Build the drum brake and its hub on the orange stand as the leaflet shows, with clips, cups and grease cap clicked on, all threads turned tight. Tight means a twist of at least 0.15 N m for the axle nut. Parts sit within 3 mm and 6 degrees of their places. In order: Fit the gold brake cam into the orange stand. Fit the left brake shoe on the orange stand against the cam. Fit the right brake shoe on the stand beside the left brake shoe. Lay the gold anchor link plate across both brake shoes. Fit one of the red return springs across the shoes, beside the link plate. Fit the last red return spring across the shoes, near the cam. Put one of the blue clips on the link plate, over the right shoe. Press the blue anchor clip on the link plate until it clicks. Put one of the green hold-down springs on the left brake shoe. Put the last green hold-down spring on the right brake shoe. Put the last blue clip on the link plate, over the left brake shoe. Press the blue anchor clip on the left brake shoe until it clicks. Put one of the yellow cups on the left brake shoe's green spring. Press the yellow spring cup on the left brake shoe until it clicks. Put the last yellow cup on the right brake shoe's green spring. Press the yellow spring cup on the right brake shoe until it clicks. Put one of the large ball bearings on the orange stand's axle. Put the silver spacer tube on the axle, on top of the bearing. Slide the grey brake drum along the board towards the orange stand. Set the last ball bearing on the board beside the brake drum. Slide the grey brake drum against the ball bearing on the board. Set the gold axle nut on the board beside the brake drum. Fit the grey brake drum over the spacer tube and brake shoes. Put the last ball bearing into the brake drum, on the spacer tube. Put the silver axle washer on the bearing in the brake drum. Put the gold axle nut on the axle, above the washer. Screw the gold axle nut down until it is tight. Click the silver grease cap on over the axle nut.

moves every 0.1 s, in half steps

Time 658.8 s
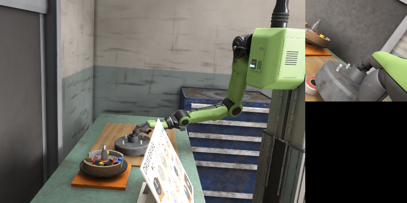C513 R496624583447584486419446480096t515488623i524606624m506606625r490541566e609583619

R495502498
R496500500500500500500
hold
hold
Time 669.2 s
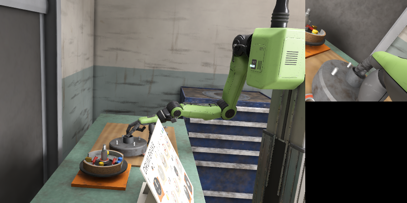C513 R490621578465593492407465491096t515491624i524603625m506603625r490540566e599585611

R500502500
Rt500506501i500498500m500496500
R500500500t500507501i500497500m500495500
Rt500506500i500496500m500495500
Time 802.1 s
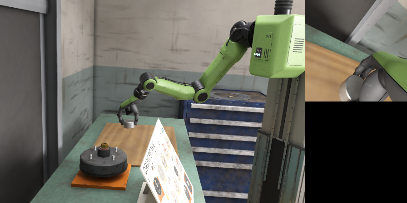C513 R476601576513599502405512530050t516516624i524580625m507581625r490543556e559563599

R453486381490460502500
R457482381493460503500
R461476380493460505500
R465472378494460507500
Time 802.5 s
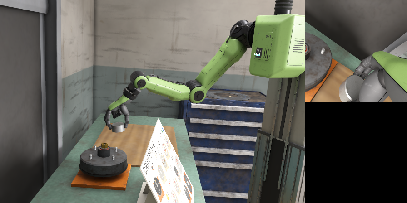C513 R467597550512599501401512500050t516516624i524580626m507581625r490543556e551559580

R469470377495460509500
R474472375495460510500
R481478374496460512500
R486496394496466512500
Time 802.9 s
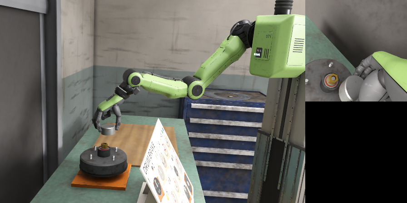C513 R460591523505600501405505469050t516516624i524580626m507581625r490543556e546551563

R494526431497478510500
R500538468498490505500
R501524491
R500506500
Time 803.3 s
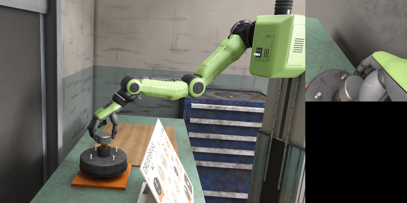C513 R459596513500600500409500459050t516516624i524580626m507581625r490543556e545549558

R503500501500500500500
R502500499
hold
hold
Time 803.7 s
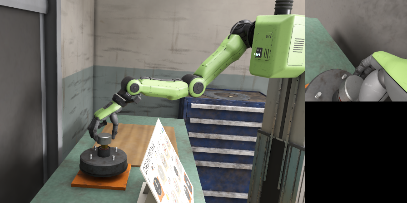C513 R459597513500600500409500459050t516516624i524580626m507581625r490543556e546549558

R501502502
R501506502
R501522502
R500536500
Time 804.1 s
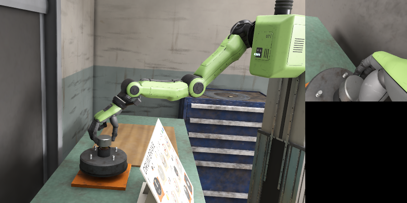C513 R459600513500600500409500459050t516516624i524580626m507581625r490543556e546549558

R500534500
R500522500499500503500
R502510499
R502502499500500500500
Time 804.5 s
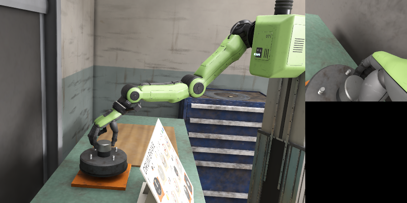C513 R459604513499600500409499459050t516515624i524580626m507581625r490543556e546549558

hold
hold
Rt501518497i499491499m499491498r500500501
Rt502530493i499485498m499485497
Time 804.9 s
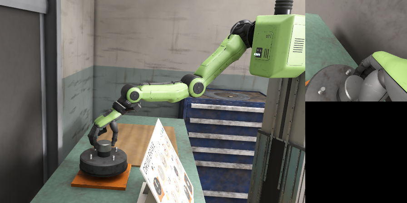C513 R459604513500600500409500459050t516516624i524580626m506580625r490543556e546549558

R500502500t503538488i498480496m499481494
R500506500t503538488m500481495
R500512500t503539488i498480496m500480495
R500522500r500500499
R501530502
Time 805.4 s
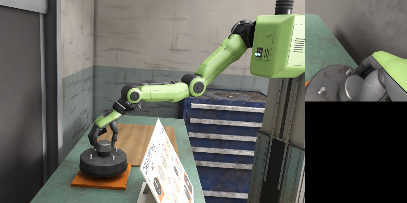C513 R459605513499600500409499459048t516516624i523579625m506579625r490543556e545548558

R501532502
R501528502
R501516502
R501502502
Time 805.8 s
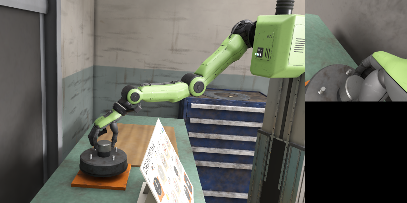C513 R459605513499600499409498459048t516516625i523578625m506579625r490543556e545549558

R501496502
R500492500
R502490499
hold
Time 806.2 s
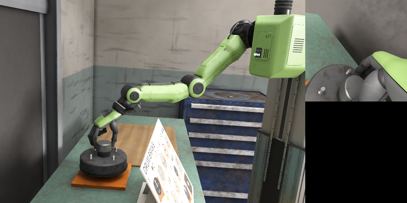C513 R459604513500600500409500459048t516516625i523579625m506579625r490543556e546549558

hold
R500492500t501531492i499485498m500485496
Rt500511498i500495499m500495499
Rt500499500i500501500m500501500
Rt500498500i500502500m500502500
Rt500498500i500503500m500503500
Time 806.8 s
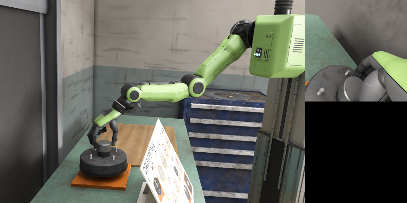C513 R459603513499600500409499459053t516513625i524581625m506581625r490543556e546549558

R503500501t500497500i500504500m500504500
Rt499494499i500505500m500505500r500498504
Rt499496500i500502500m500501500r500499505
R502498499t499499500i500499500m501499500r500500506
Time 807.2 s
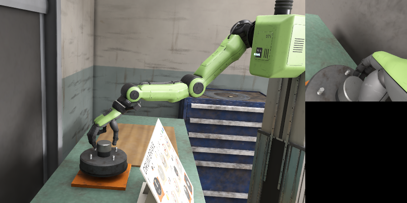C513 R459603513500600500409500459062t516508624i524585625m506585625r490542560e546549558

R502472499r500499506
R502444499i500499500
R506418504500502500500t500501500r500499503
R516406509
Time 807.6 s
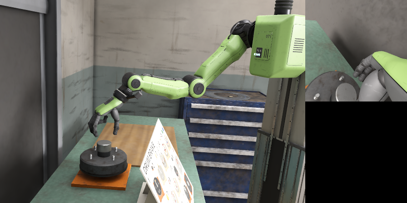C513 R460589514499600500408499460060t515509625i524584625m507584625r490540565e546550559

R540412521r500500501
R561426530500502500500
R566446532
R556462527
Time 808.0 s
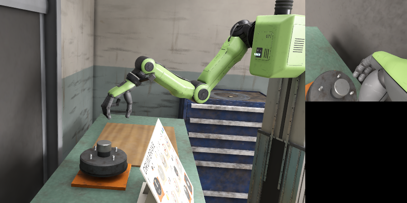C513 R472575520499600499408498461059t515509625i524584625m507584625r490540566e552556562

R532482515
R510496505501500497500
hold
hold
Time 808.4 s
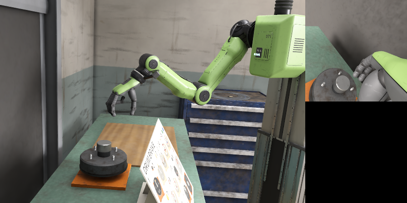C513 R475574521499600500408499461059t515509625i524584625m507584625r490540566e554558563

hold
hold
hold
hold
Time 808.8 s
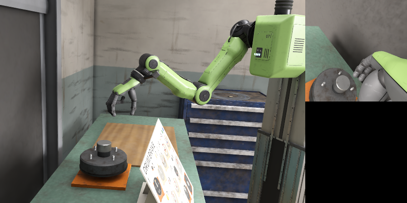C513 R475573521500600500408500461059t515509625i524584625m507584625r490540566e554558563

hold
hold
hold
hold
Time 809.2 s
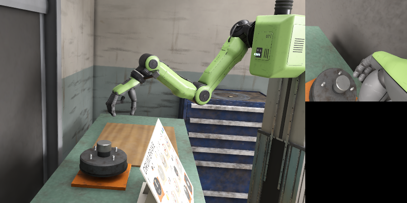C513 R475573521500600500408500461059t515509625i524584625m507584625r490540566e554558563

hold
hold
hold
hold
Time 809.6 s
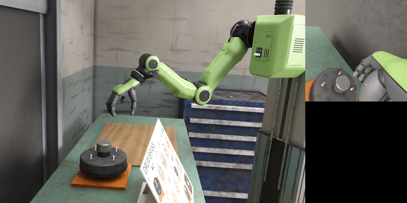C513 R475573521500600500408500461059t515509625i524584625m507584625r490540566e554558563

done
